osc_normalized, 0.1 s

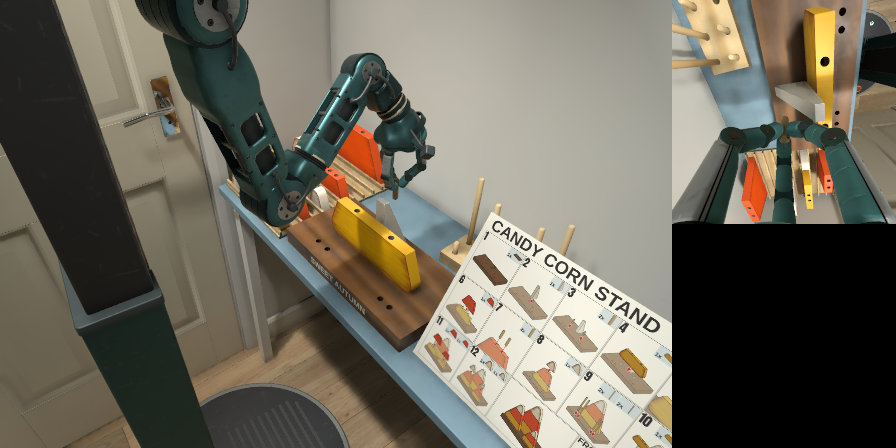R 436 36 205, 2 2 -100, -83 56 0, 6, tips 0 -10 151, 10 6 151, -10 6 151. Base. Camera -94 -629 780, 39 67 -63, 86 -51 -2

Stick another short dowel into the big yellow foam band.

[-0.107, 0.056, -0.017, -0.011, 0.004, 0.019, 0.87, 0.000, 0.000, 0.000, 0.000, 0.000, 0.000, 0.000, 0.000, 0.000, 0.000, 0.000, 0.000]
